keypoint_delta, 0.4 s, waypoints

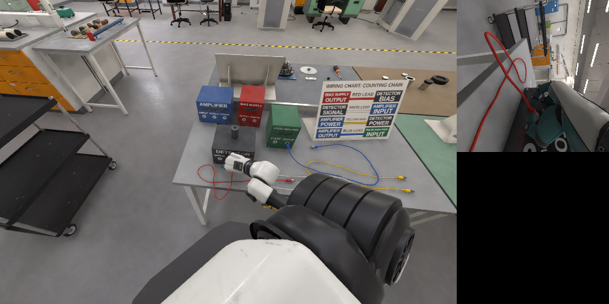R 17 627 422, -4 72 69, -99 -14 9, 2, tips 20 34 106, 23 57 108, 6 45 62, -11 43 56, -22 42 51. Base. Head -38 52. Camera 1537, 0 79 61, 100 0 0

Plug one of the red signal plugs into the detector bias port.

R499500502495499500503500499t501517490i499484489m500499501r500500500l501499501 B500500500
